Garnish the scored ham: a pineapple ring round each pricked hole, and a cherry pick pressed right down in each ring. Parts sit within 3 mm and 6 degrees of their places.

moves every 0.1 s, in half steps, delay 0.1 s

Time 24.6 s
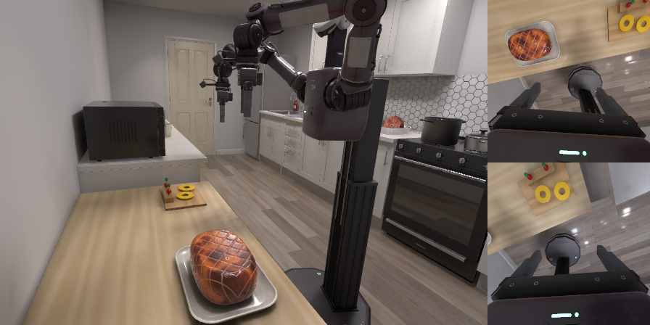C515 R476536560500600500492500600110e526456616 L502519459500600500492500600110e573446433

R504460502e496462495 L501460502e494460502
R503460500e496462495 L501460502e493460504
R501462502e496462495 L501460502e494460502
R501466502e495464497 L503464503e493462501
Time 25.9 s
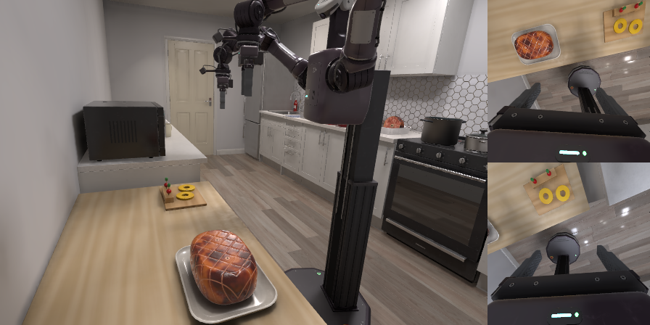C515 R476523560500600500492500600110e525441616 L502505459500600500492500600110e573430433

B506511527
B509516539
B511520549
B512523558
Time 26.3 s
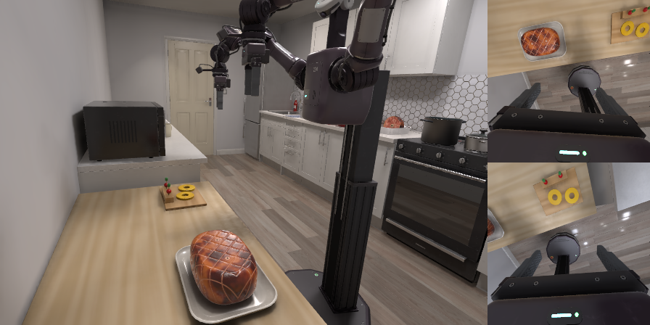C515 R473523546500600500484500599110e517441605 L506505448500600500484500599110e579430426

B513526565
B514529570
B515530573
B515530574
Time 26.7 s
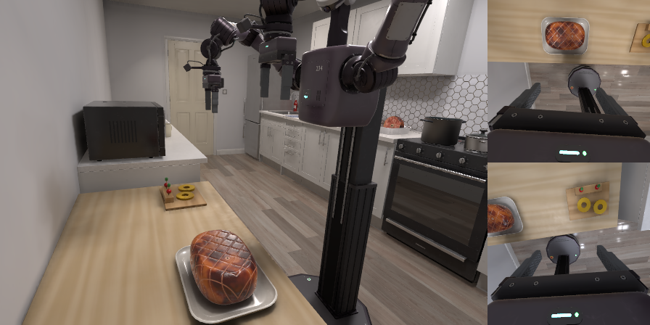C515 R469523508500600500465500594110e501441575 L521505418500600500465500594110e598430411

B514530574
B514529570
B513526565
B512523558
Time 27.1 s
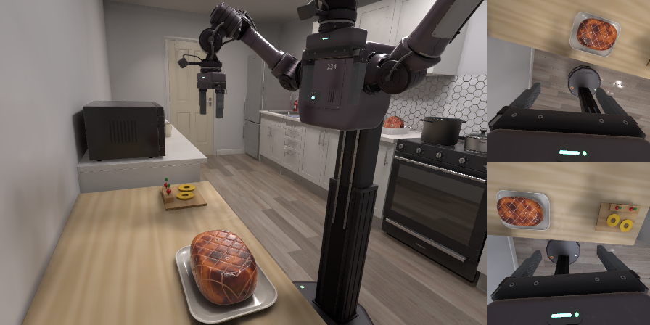C515 R475523464500600500445500583110e491440537 L546506388500600500445500583110e622430400

B510519549
B508515539
B506511528
B503506516
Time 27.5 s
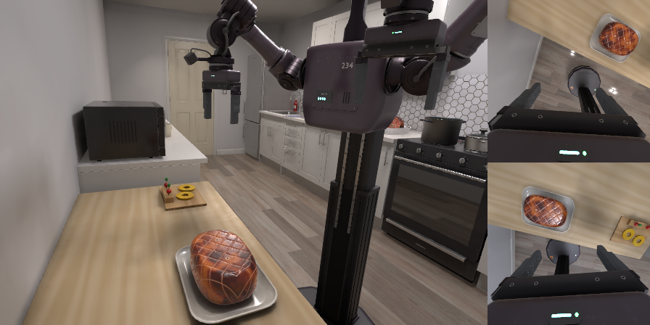C515 R485522435500600501432499574110e489440511 L567506371500600500432500574110e639430395

hold
hold
hold
hold
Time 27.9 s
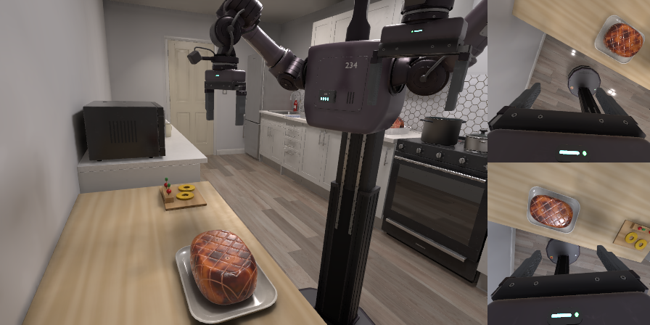C515 R487522431500600500430500572110e489441506 L571505370500600500430500572110e642430395

hold
R491520523500498500481
R479542550
R469556569500496500500
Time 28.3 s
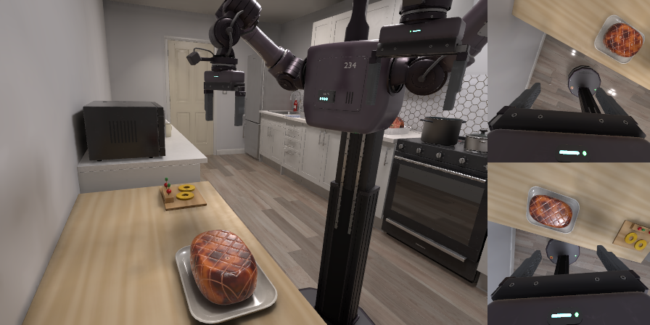C515 R486524433500600500430500571110e488441508 L571506369500600500430500572110e642430395

R462564578500494500500
R463568580500494500500e476530558
R464566578500494500500e482530555
R466566574500494500500
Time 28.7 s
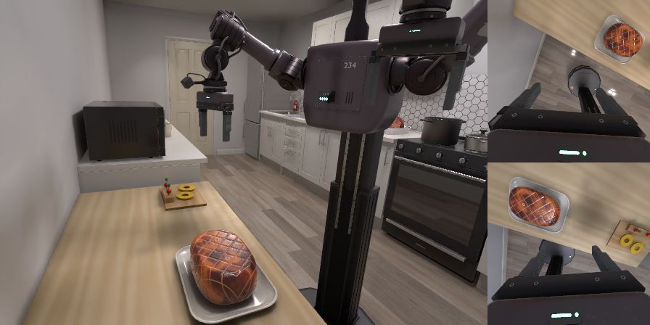C515 R478538449500600500427500569091e481448521 L570505370500600500430500572110e642430395

R466566574500494500500e477554559
R465566575500492500500
R465566575500492500500e487558556
R465568575498492501500e493560559
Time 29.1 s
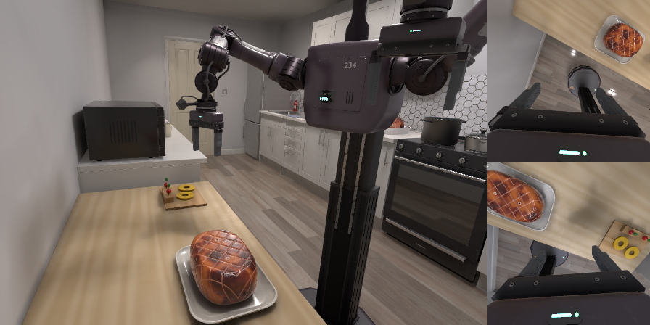C515 R470554465501600500424500565091e477459535 L570505369500600500430500572110e642430395

R465568575498492501500e498562559
R465566575501492502500e503562556
R465566575501494502500e508558549
R466566574500494500500e512552545
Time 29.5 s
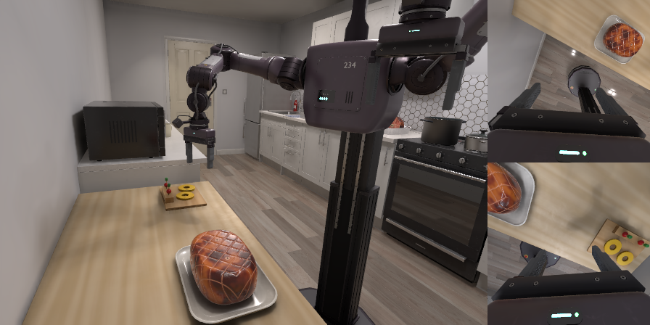C515 R462569482500600500420500560091e477473549 L570505370500600500430500572110e642430394

R466566574500494500500e514548541
R466566574501494502500e514544538
R466566574500494503500
R465566573498496501500
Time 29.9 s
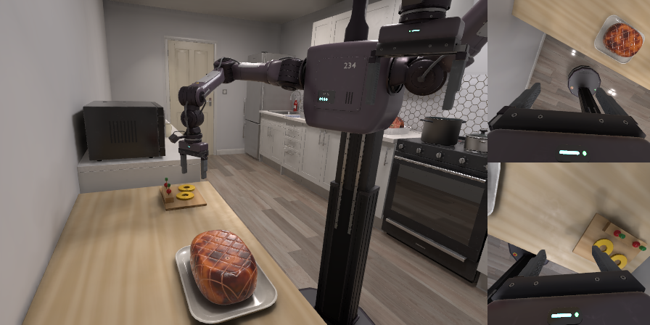C515 R454585499501600501417500556091e481484559 L570505370500600500430500572110e642431395

R465566573500498500500
R466566571
R468564570 L503500500
R471558562e500520497 Le494498500
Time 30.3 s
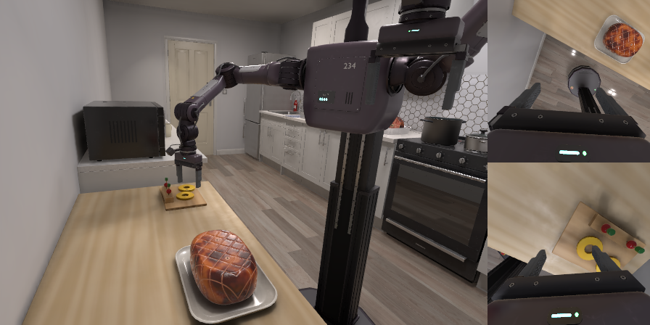C515 R445600515501600500416500554091e483488563 L570505370500600500430500572110e642431395

R476548552
R486534539
R491520523
R498508510
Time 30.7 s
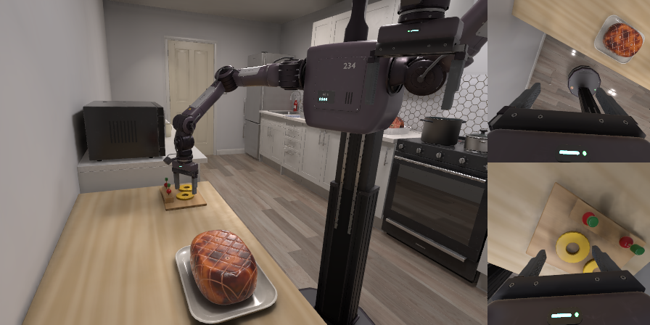C515 R440612527501600500416500554091e482491562 L570505370500600500430500572110e642430395

R501500502
hold
hold
hold
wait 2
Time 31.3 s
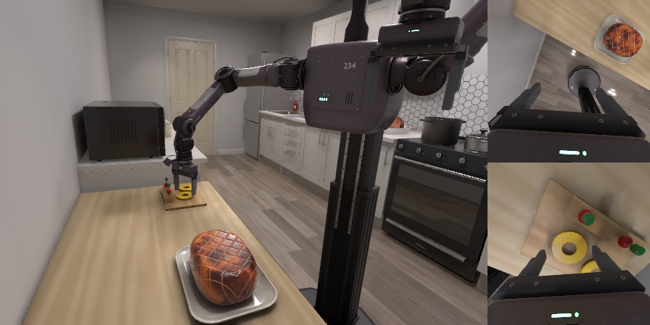C515 R439613528500600500416500554091e482492562 L570505370500600500430500572110e642430395

R504496502
hold
hold
hold
R503510500
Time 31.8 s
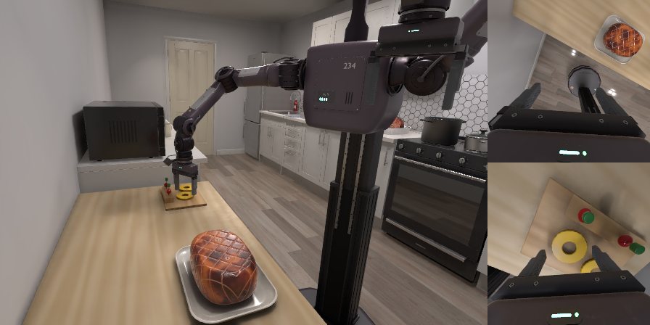C515 R439613528500600500416500554091e482492562 L570505370500600500430500572110e642430395

R503524500
R501524502
R502516499498500501500
R503508500
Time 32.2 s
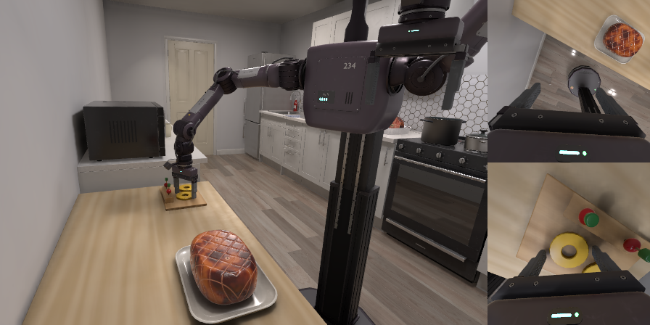C515 R439617528500600500416500554091e481493560 L570505370500600500430500572110e642430395

hold
hold
R503496500500500500480
hold
hold
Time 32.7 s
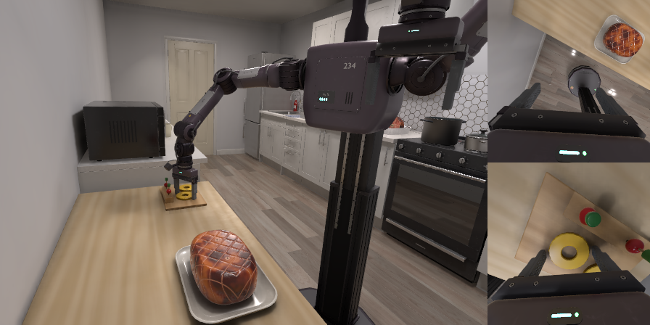C515 R439618528500600500416500554091e481494559 L570505370500600500430500572110e642430395

hold
hold
hold
R503498500
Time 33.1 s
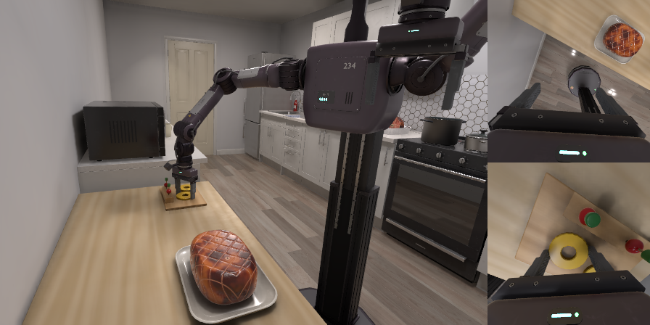C515 R439618528500600500416500554076e481494559 L570505370500600500430500572110e642430395

hold
hold
R503476500
R505456496
R514448470
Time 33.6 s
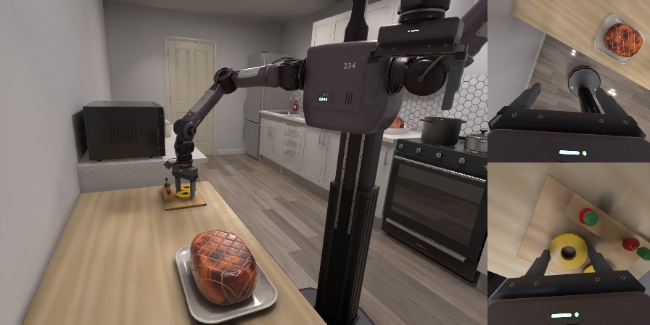C515 R439615528500600500416500554074e482493561 L570505370500600500430500572110e642430395

R527452440
R537460420
R539468411
R541472407
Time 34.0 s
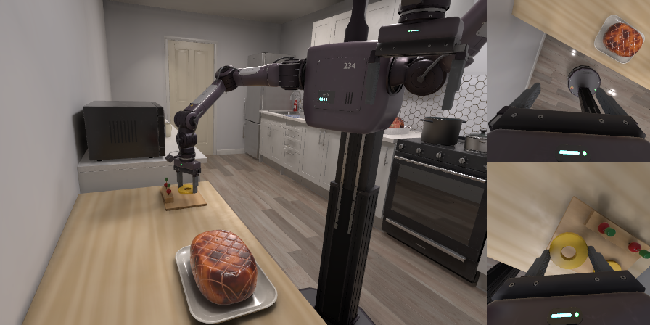C515 R445606515500600500416500554074e482491562 L570505370500600500430500572110e642430395

R542476408e475496453
R542478408
R542478408
R542480408
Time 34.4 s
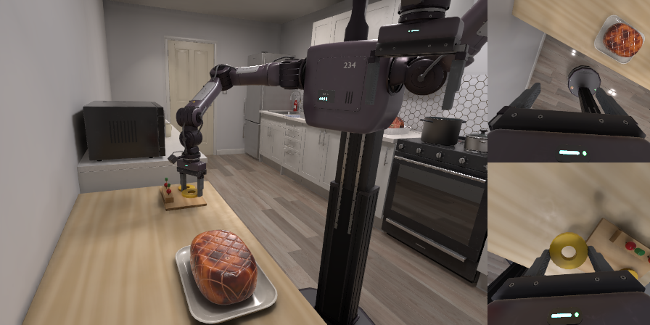C515 R454601494500600500416500554074e478490553 L570505370500600500430500572110e642430395

R542482408
R542482408e480500425
R542484408e482498412
R542484405
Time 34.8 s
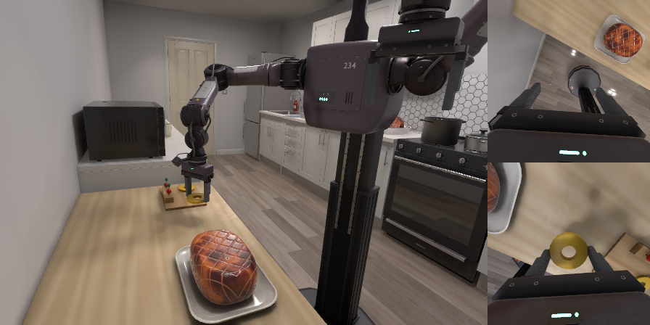C515 R462597473500600500416500554074e473491539 L570505370500600500430500572110e642430395

R542484405
R542486408500498500500
R541486409
R542488408
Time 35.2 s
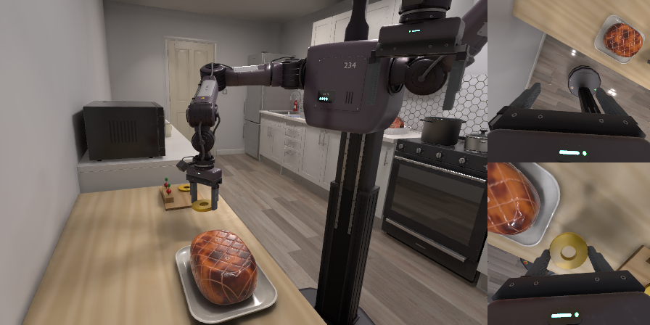C515 R471594451500600500415500553074e471492520 L570505370500600500430500572110e642430395

R542488408e517502401
R541490407
R539490408
R541492409
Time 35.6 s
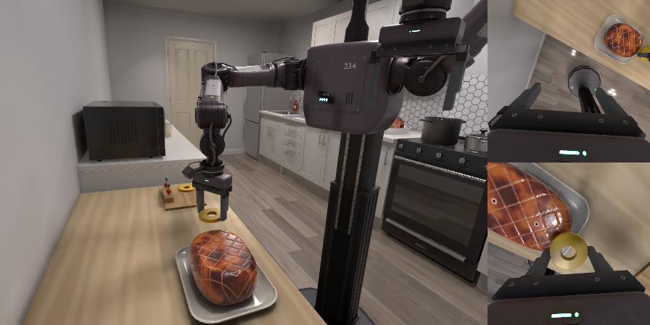C515 R480592430500600500415500553074e475493500 L570505370500600500430500572110e642431395

R542492408
R542494408
R538500412
R534502423e570506416
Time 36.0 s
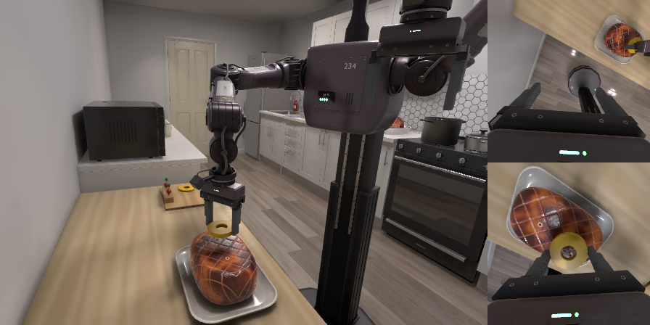C515 R489591409500600501415500553074e485495480 L570505369500600500430500572110e642431395

R529504438
R520504456498500501500
R510506475
R503502492
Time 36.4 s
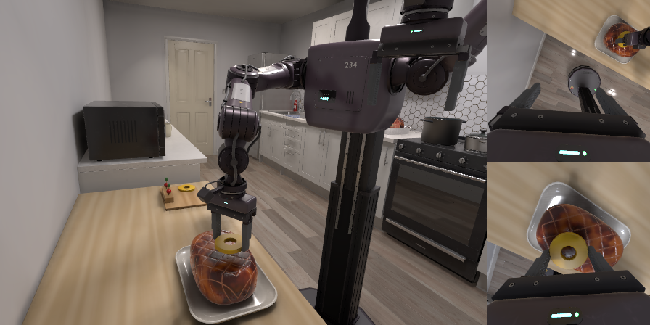C515 R495592396500600501416500553074e498496466 L571506369500600500430500572110e643430395

hold
hold
R501498504
R501500502
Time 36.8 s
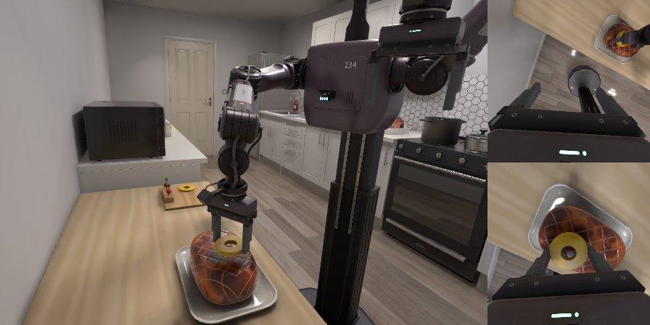C515 R495593395500600500416500553074e501497464 L570505370500600500430500572110e642430395

R496512498
R490524495
R493524495
R497518500
